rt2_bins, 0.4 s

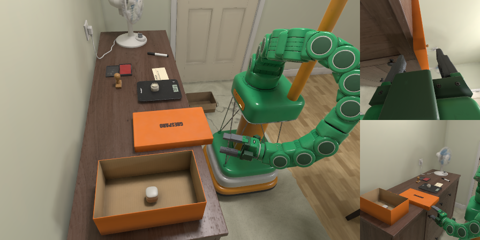R 364 366 18, 90 -43 -1, 1 0 100, 73. Camera 680 931 734, -15 -70 -69, -98 17 4

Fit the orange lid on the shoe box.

0 150 117 128 128 128 126 83
